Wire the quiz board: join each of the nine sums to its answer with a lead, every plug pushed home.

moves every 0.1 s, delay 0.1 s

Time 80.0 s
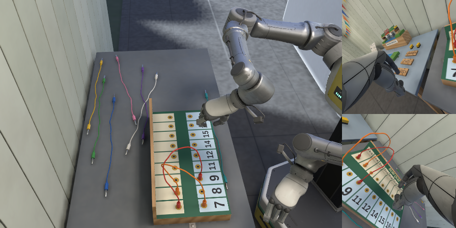C545 R535709438488593535402493483010t517532622i518570624m507547580r489544572e565651511 L576722361487597480564523573011t517469622i518430624m507453580r489457571e657639338

R506542501514499503500 L513484488489507487500
R507542501514499503500 L513484487490507487500e506485504
R506541501514498502500e505516470 L513483487489507487500
R506537502513499502500e507511470 L514483488489507487500
R505532502511499502500 L514484488489507487500
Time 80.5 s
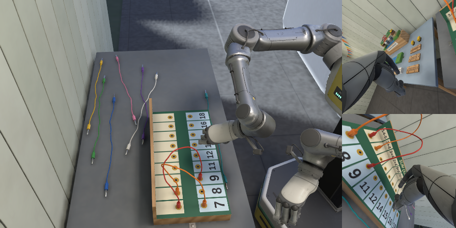C545 R538731439483580558402494480010t517532622i518570624m507547580r489544572e567659496 L584714352506592461578520559011t517469622i518430624m507453580r489457571e662630339

R504526501508499502500 L513484488489507487500
R503521502506499501500 L513485489489508488500
R503515502505500501500 L513485489490507488500
R503511501504500501500e505505487 L513485489490507488500
R501506501e504500490 L512487490491506489500
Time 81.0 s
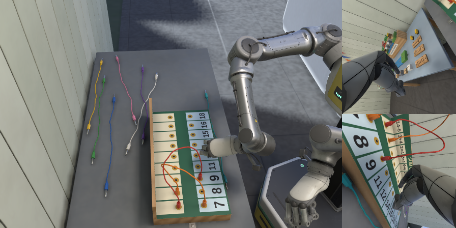C545 R539742439481571567402495478010t517532622i518570624m507547580r489544572e569665488 L591705344519579442589511544011t517469622i518430624m507453580r489457571e667625340

R501503501501499500500e503498494 L510489492492505491500
Re502498496 L507492495494503494500
L505494498496502496500
R501499501
L501498501
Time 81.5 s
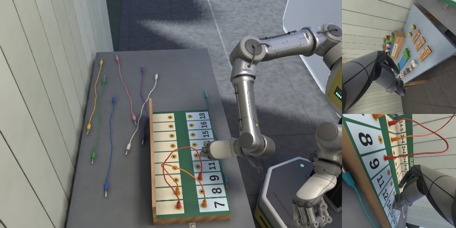C545 R539743439481571568403495478010t517532622i518570624m507547580r489544572e570663486 L595701341523571433593505537011t517469622i518430624m507453580r489457571e669622340

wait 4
R500499502 L500499502
R500500503
hold
R500499501 L501499502
hold
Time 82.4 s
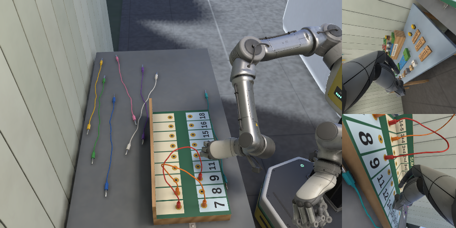C545 R539743440481571568403495478010t517532622i518570624m507547580r489544572e570663486 L595701341523571433593505538011t517469622i518430624m507453580r489457571e669622340

hold
B499498499
B495491497
B490480494
B485470490
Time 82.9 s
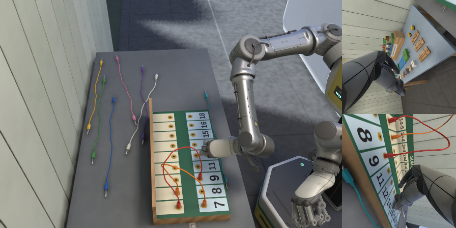C545 R539743445481570569402495478010t517532622i518570624m507547580r489544572e571663492 L594702345523571434593505537011t517469622i518430624m507453580r489457571e668622345

B481461487
B477453484
B474448482
B472445481
B471443480
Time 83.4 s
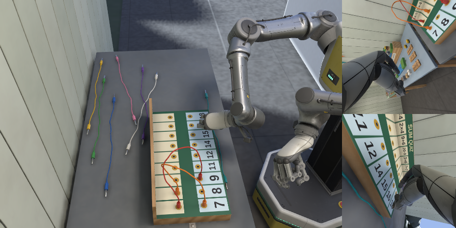C545 R540743484486571569401495485010t517532622i518570624m507547580r489544572e575663529 L589701382518571432595505531011t517469622i518430624m507453580r489457571e663622376

L501499501 B471442480
B472444481
B474448482
B477453484
R501499500 B481461487
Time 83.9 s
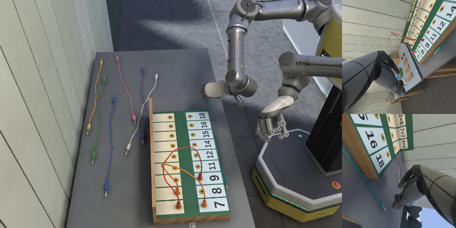C545 R544743529490571570400495491010t517532622i518570624m507547580r489544572e582663570 L585701423514571431597505524011t517469622i518430624m507453580r489457571e659623412

B485469489
B489478492
B495489496
hold
hold
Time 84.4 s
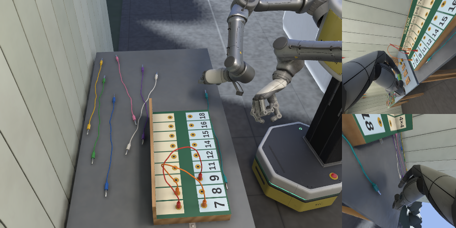C545 R546743544492571570400495494010t517532622i518570624m507547580r489544572e585663584 L585701437512571430597505522011t517469622i518430624m507453580r489457571e658623424

hold
hold
hold
hold
hold
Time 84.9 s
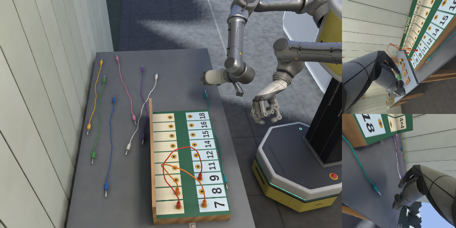C545 R546743543492571570400495494010t517532622i518570624m507547580r489544572e585663584 L585701437512571430597505522011t517469622i518430624m507453580r489457571e658622424

hold
hold
R501500501
R501506501
R500513501
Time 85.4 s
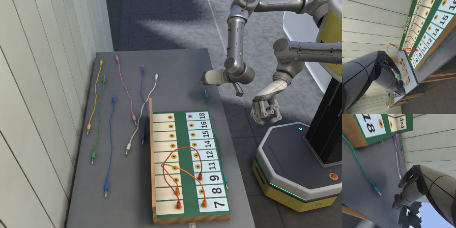C545 R546744543492571570400495494010t517532622i518570624m507547580r489544572e585664584 L585701437512571430597505522011t517469622i518430624m507453580r489457571e658622424

R499521501500499500500
R499527500
R500529500
R501528501
R501524501
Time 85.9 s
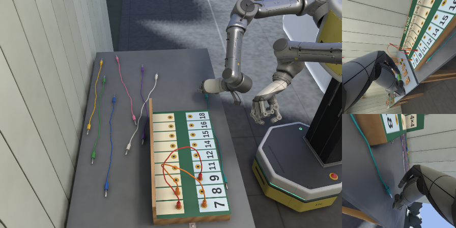C545 R546758543492570570400495493010t517532622i518570624m507547580r489544572e585674581 L585702436512571430597505522011t517469622i518430624m507453580r489457571e658622424

R500518501
R501511501
R501505501500499500500
R501501501
hold
